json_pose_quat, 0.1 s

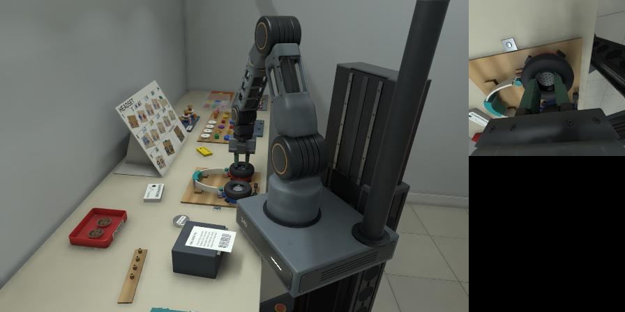R 35 -358 63, 0 0 -100, -85 53 0, 26. Base. Camera 531 601 621, -39 -81 -44, -91 42 3
{"arm": {"position": [0.035, -0.358, 0.063], "rotation": [0.001, -0.486, 0.874, 0.001], "gripper": 0.026}, "base": [0.000, 0.000, 0.000]}

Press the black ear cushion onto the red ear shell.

{"arm": {"position": [0.035, -0.359, 0.062], "gripper": 0.050}}
